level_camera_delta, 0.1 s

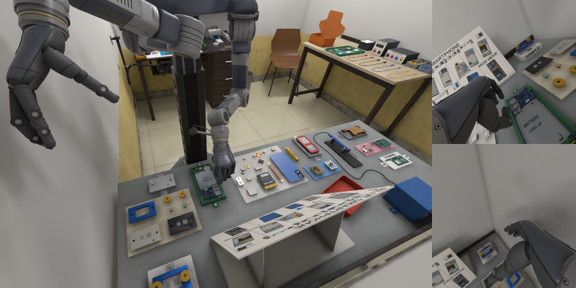R -217 183 262, 54 82 -21, -55 15 -82, 96, tips 15 -12 123, 21 106 124, 4 106 125, -13 107 122, -28 104 102. L 13 599 446, -4 95 -30, -20 28 94, 9, tips 17 -30 107, 18 -64 108, 6 -44 74, -10 -41 66, -21 -39 60. Base. Camera 654, 0 68 73, 100 -1 0

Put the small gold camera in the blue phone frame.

R500500501500500500500 L541496534490509498501t499504499i500504498m500500499r500500499l500500499 B500500500
